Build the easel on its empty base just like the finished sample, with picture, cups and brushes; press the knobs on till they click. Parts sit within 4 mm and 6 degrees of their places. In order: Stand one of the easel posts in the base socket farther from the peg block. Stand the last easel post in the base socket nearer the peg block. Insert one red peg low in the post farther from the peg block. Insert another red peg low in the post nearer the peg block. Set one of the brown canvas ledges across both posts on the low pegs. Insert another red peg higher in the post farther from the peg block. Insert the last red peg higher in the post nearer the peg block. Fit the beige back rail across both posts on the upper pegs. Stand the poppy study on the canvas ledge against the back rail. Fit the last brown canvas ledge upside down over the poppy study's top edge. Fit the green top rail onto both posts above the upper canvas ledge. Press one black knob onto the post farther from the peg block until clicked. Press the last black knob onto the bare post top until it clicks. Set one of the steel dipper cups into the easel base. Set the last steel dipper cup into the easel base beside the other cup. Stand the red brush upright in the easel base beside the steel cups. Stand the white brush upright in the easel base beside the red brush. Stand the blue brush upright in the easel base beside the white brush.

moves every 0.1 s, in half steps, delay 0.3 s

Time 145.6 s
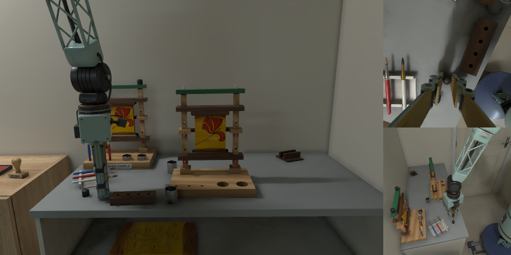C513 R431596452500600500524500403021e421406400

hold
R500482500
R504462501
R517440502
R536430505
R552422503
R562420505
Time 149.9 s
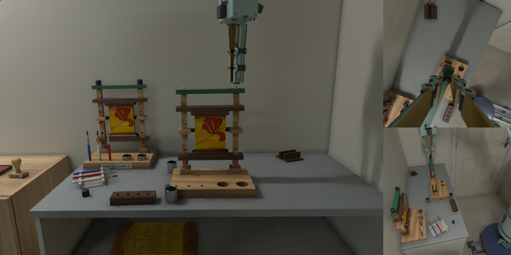C513 R537514478500600500524500403021e465411386

R500512500
R500510500
R500508500
R500506500
hold
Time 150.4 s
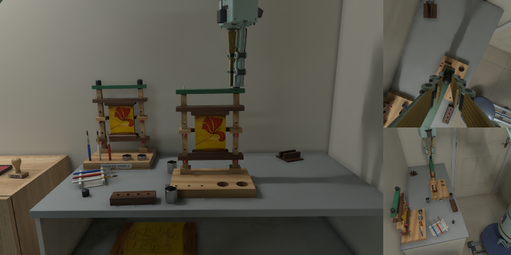C513 R537517478500600500524500403021e465411387

hold
R500500500
hold
hold
hold
R500500500500500500511
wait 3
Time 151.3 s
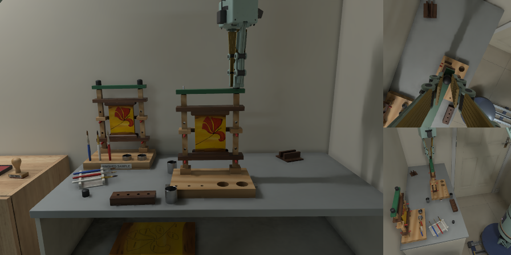C513 R537517478500600500524500403021e465411386

hold
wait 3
R500484500
R498470498
R479464490
R458470476
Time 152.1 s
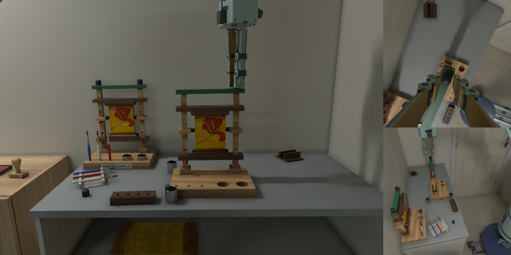C513 R537517478500600500524500403032e465411386

R432480461500498500500
R416494453498494498503
R405506451498492498500
R406516453498492500505
R409526456498490500500
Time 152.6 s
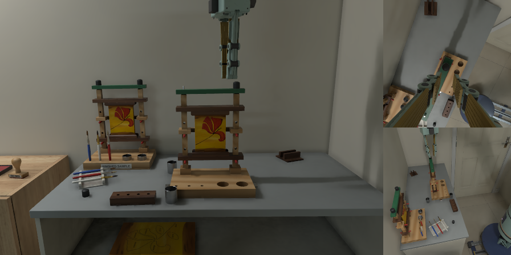C513 R526510471501600500525500403032e454401377

R408536463496486501500
R409544467496484501500
R412552472497482503504
R415558477498482502500
R419564483498480502500
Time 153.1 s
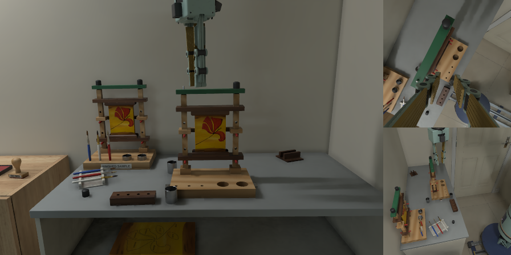C513 R500517459504600500535498406037e437391365

R419566487498480502500
R421570493499480504503
R421570493499480504500
R423572494499478504500
R422572499501480504500
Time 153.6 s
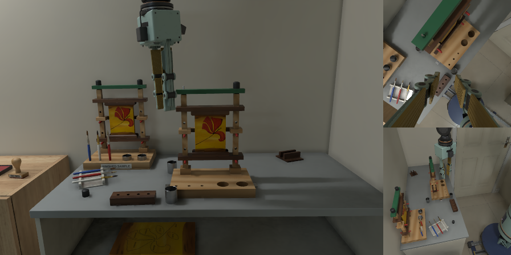C513 R477534454505600499552497415044e429389364

R422572500501480504500
R420570501501480504500
R420568501501480506500
R420568501501482506500
R419568503501482506500
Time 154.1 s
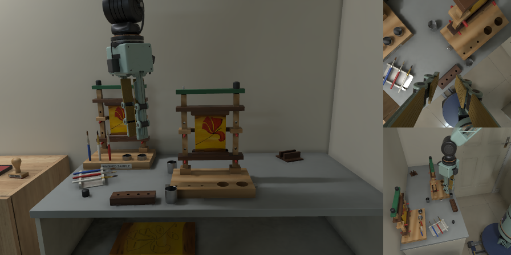C513 R456554453504600499568497427044e423391372

R417566504501482504500
R417566504501484504500
R416562502501484506500
R423556502501486506500
R439542501501490504500
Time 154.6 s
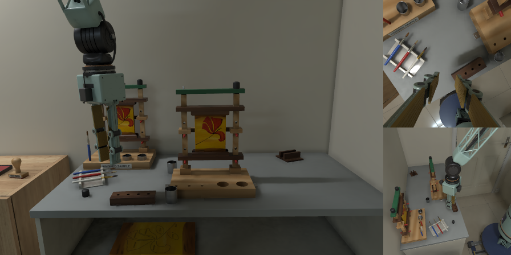C513 R433573453503600500580497440044e416396384

R460528503501494504500
R480512502
R496504499501498504500
R500500500
hold
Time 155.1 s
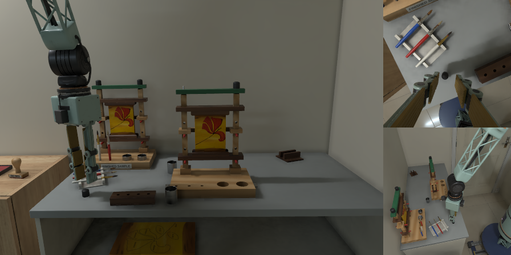C513 R417585454502600500585498448044e410400392

hold
R502500500
R502508500
R500520500
R500532500
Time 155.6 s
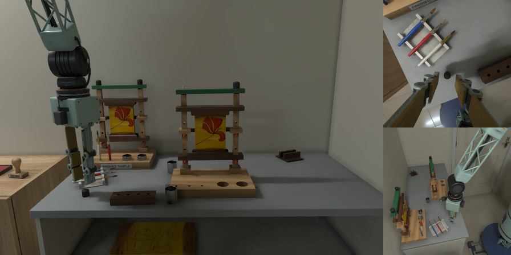C513 R416585454500600500586500449044e410400392

R500538500
R500536500
R500532500
R500522500
hold
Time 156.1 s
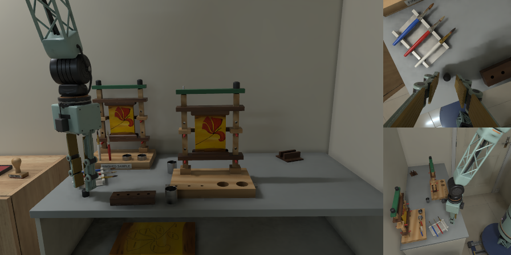C513 R416594454500600500586500449044e411405399

hold
R500500500500500500466
hold
R500500500
hold
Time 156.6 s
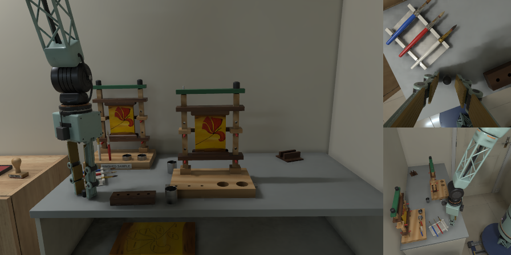C513 R416596454500600500586500449044e411406401

hold
hold
hold
hold
R500482500
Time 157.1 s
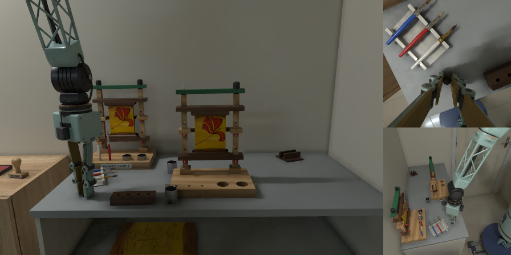C513 R416596454500600500586500449021e411406401

R502462500
R515440501
R532426505
R550418505
R561420507
R568420510
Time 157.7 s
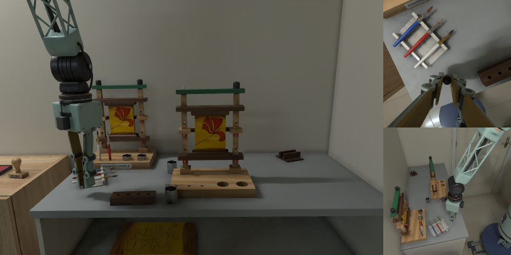C513 R421582454500600500586500449021e412400391

R570420509500500498500
R570422509
R568422512
R567420514
R567418514
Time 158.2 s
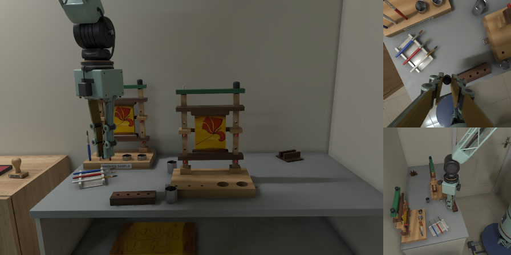C513 R438562456499600501586502449021e419392376

R565418517499498496500
R563420519
R563420519
R564420521
R565422525
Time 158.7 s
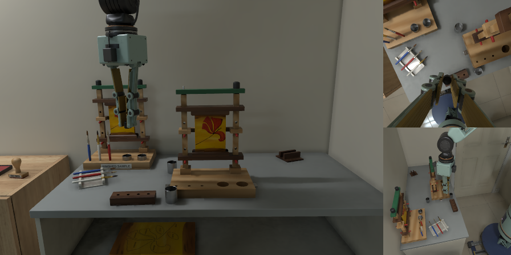C513 R455539461500600501586501449021e423389367

R566424529
R570430532498502498500
R576438537
R581452542
R583464543
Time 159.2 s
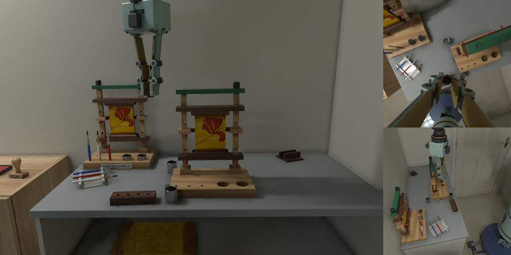C513 R473517468500600500586501449021e429390367

R576484541
R560502532
R535518519502502498500
R511524506
R500518500
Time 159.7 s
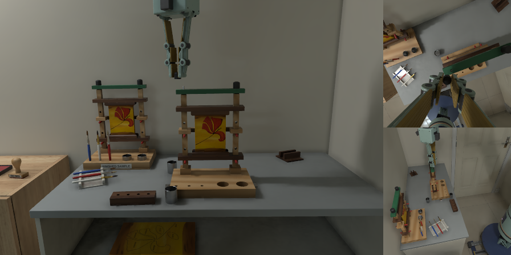C513 R493509478499600499586501449021e440397377

hold
hold
hold
R498502500
R500504500
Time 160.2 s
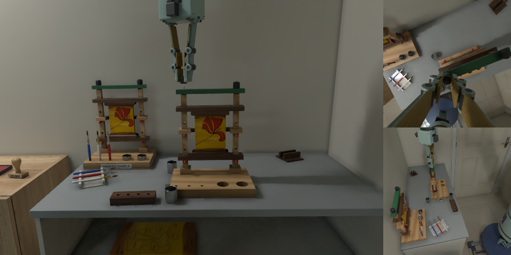C513 R495512479500600500585500448021e441397378

R500508500
R500510500
R500512502
R500512502
R500512500
R500510500
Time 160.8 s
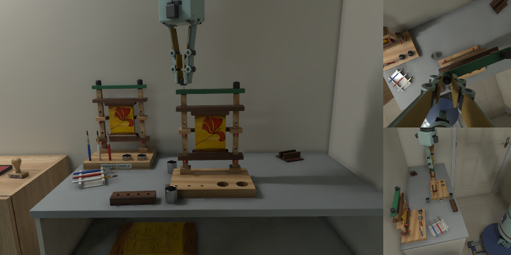C513 R495515479500600500585500448021e441398379

R500510500
R500510500
hold
hold
R500500500
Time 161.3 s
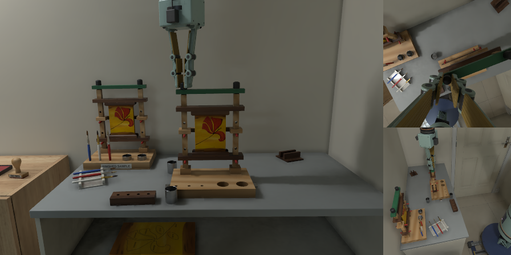C513 R495517479500600500585500448021e441398379

hold
hold
hold
R500500500500500500511
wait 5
R500484500
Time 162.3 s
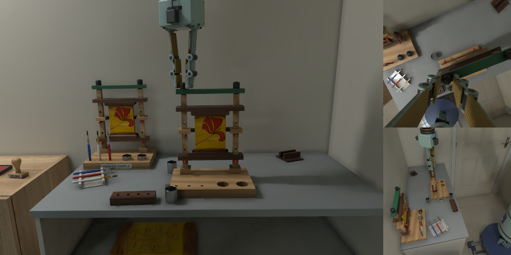C513 R495517479500600500585500448032e441398379

R497466503
R485456516502508500500
R471460535502516498504
R455476549502526498500
R448494552502534498509
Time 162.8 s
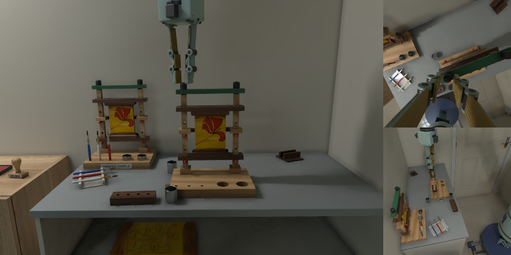C513 R493510481500600501583500444032e440397378

R453512549502536498500
R460526541502536498504
R466536534502538500500
R471540527504538499503
R478548523504536499500
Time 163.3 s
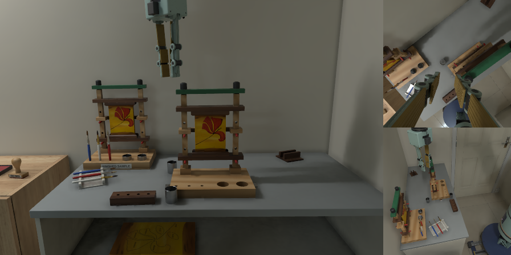C513 R481510493503600501564498423045e435400386

R481554518502536502503
R485560516502536502500
R488564513502536502504
R493568508502538502500
R497572507502538502503
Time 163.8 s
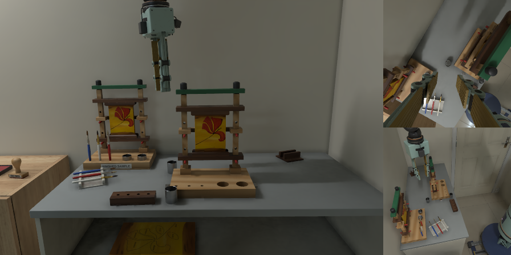C513 R475524499504600500532499405051e433404393

R498574502502536502500
R502580502502536502500
R508580498502538502500
R510584498502538502500
R513586495502536502500
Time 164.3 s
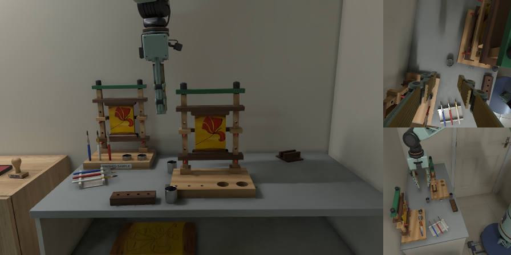C513 R474547500503600500493500400058e436409400

R517588494502536502503
R521590491500536502500
R521586491500534502500
R519568494502526502500
R515548495502516500500
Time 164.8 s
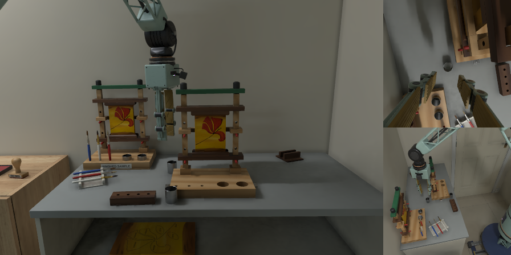C513 R478569499501600499461499408061e442418409

R507522496502508500500
hold
hold
hold
hold
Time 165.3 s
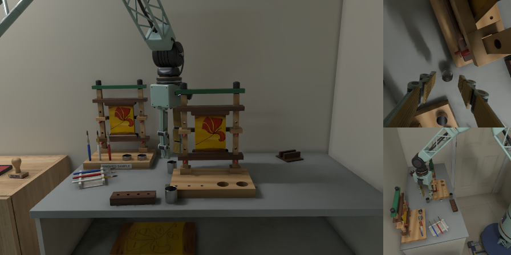C513 R481580498500600500448500415061e446422412

R500500500
R500508500
R500520500
R500528500
R500532500
R500532500
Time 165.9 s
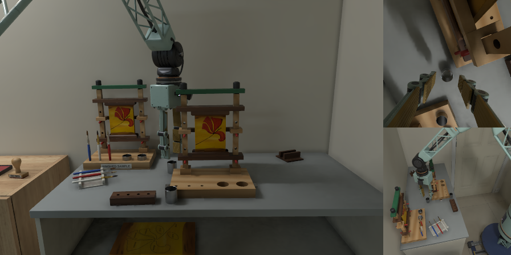C513 R481582498500600500448500414061e446423413

R500530500
R500520500
hold
R500500500
R500500500500500500463
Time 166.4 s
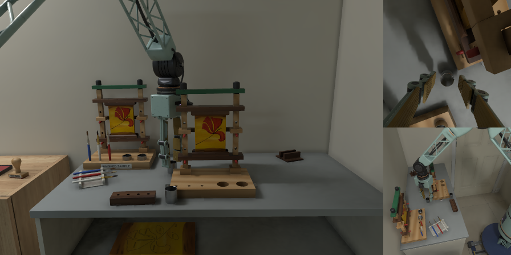C513 R481590498500600500448500414061e448427416

hold
hold
hold
hold
hold
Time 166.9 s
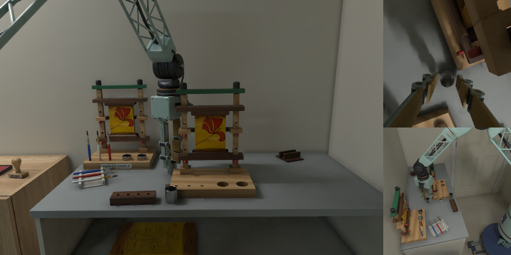C513 R481590498500600500448500414036e448427417

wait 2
R500480500
R500458500
R498430500
R499412504500498498500
R497398507499496496500
